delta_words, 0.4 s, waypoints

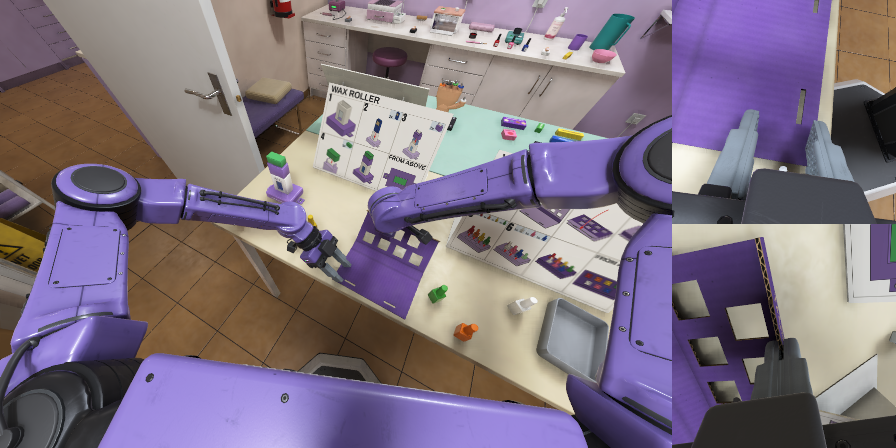R 164 541 393, 27 84 48, 41 -54 73, 2. L 16 616 275, 62 70 -34, -48 0 -88, 40. Base. Head 7 55. Camera 1437, 0 82 58, 100 0 0

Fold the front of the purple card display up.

R up 4 away 2 tipnear 3 tipleft 1 close 1 L down 6 tipleft 1 close 1 B500500500
